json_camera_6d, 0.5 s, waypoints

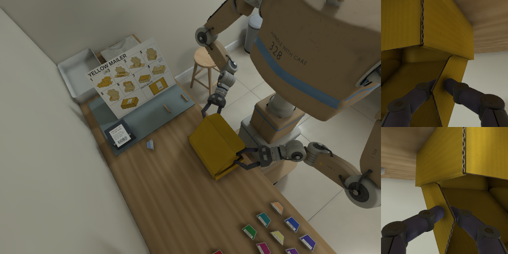R 83 -25 954, -42 91 -3, 86 39 -34, 0, tips 0 -8 144, 0 7 147. L 201 145 846, -89 22 40, 2 90 -44, 0, tips 0 6 145, 0 -9 147. Base. Camera 950, -11 -47 -88
{"right": {"position": [0.083, -0.025, 0.954], "rotation": [0.299, 0.172, 0.939, 0.856, 0.386, -0.344], "gripper": 0.000, "thumb": [0.000, -0.008, 0.144], "index": [0.000, 0.007, 0.147]}, "left": {"position": [0.201, 0.145, 0.846], "rotation": [0.459, 0.386, 0.800, 0.023, 0.895, -0.445], "gripper": 0.000, "thumb": [0.000, 0.006, 0.145], "index": [0.000, -0.009, 0.147]}, "base": [0.000, 0.000, 0.000]}

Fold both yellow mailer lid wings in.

{"right": {"position": [0.097, -0.031, 0.959], "rotation": [0.297, 0.171, 0.939, 0.858, 0.384, -0.342], "gripper": 0.007, "thumb": [0.000, -0.013, 0.145], "index": [0.000, 0.012, 0.147]}, "left": {"position": [0.200, 0.145, 0.847], "rotation": [0.458, 0.396, 0.796, 0.014, 0.892, -0.452], "gripper": 0.000, "thumb": [0.000, -0.001, 0.142], "index": [0.000, 0.009, 0.138]}, "base": [0.000, 0.000, -0.001]}
